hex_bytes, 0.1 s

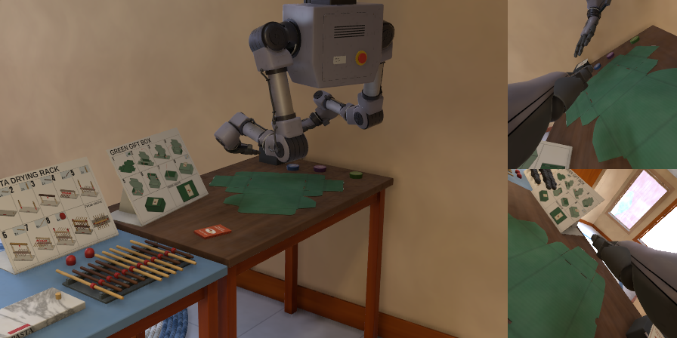R 169 754 2887, -24 97 -1, -97 -24 -3, 28, tips 56 104 74, 30 141 101, 5 153 102, -20 145 97, -44 120 88. L -36 754 2565, 8 97 23, -31 24 -92, 28, tips 55 -104 74, 30 -141 101, 5 -153 102, -20 -145 98, -44 -120 88. Base. Camera 1707, 0 28 96, 100 0 0

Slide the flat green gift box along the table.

8017E2870800800800B4680080080080080080080080080080080080080080080080381B86A800800800B4F8008008007FF7FE80C800800800800800800800800800800800800
